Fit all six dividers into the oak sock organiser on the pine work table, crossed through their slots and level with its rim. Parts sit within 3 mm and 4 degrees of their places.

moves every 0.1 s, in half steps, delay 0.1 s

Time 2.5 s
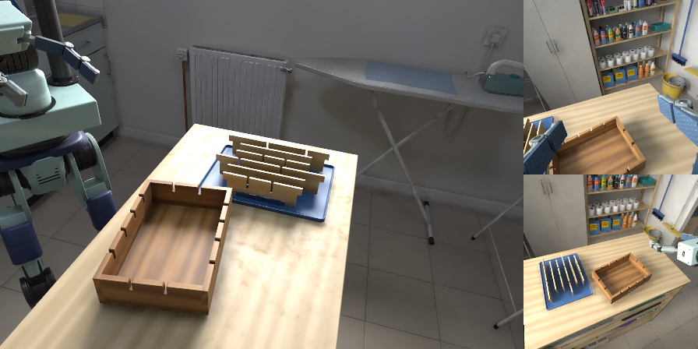C536 R425570396581546464465490407128e332500493

R540518541505460513460
R540518541505460513460
R542518542503460512460
R544518543500458513460
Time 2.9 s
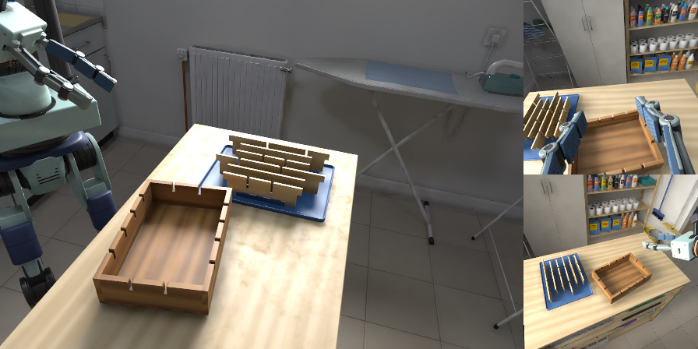C536 R433573405583555490494491401072e340498485

R544518543500458513464
R542520542500458513500
R543520545498458514500
R545520546496456513500
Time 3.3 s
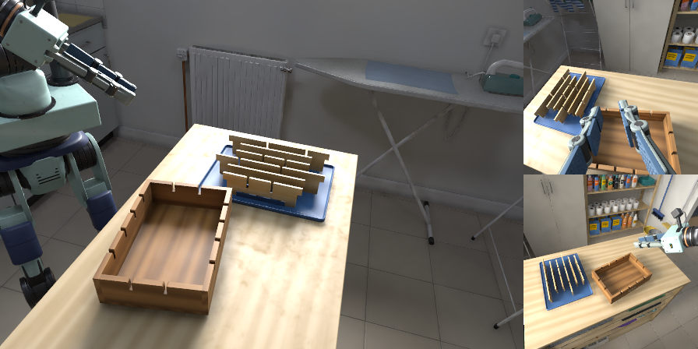C536 R442578414576563516527492404029e351498476

R546520547496454513500
R546522547495454515500
R548524547493454514500
R547524549492452512500
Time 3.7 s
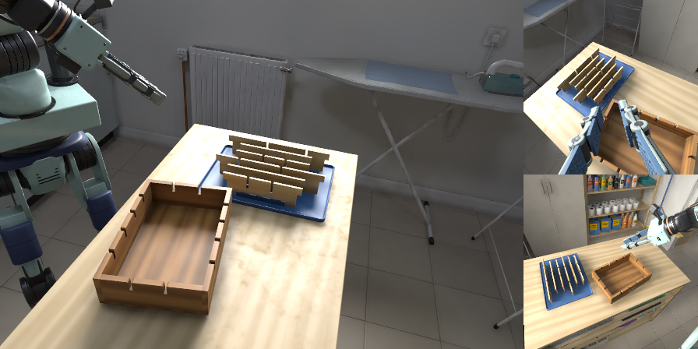C536 R454583426556573538562493422029e366500467

R549524550490450513500
R551526551488450512500
R552528554486448511500
R554530554485446508500
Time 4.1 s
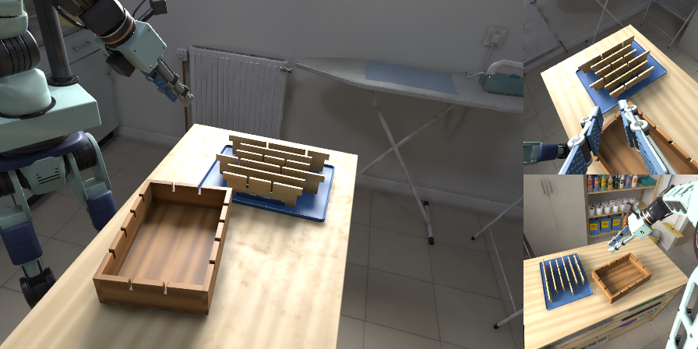C536 R463588436535580548585495447029e377504462

R557532556483444507500
R559534557481442507500
R564536561479438503500
R567540565478436500500
